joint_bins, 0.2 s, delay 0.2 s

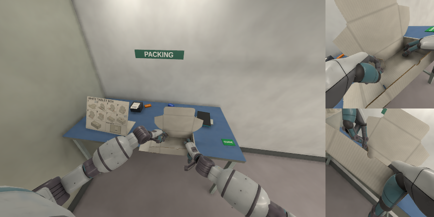R joints 43 37 -69 102 -9 -41 64, 655 -16 791, 37 15 -92, 84 36 39, 119, tips 21 -14 151, 30 130 153, 6 131 154. L joints 25 40 -30 111 29 -60 39, 627 190 849, 3 -21 -98, -100 7 -5, 0, tips 44 -96 117, 40 -134 150, 8 -50 80. Torso joints 553. Base. Head 17 36. Camera 130 25 1550, 78 23 -58, 29 -96 0

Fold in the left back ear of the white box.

128 128 128 128 128 128 128 234 128 128 128 128 128 128 128 128 128 126 131 129 135 125 127 128 0 128 128 128 129 127 127 128 128 128 128 128 128 128 128 128
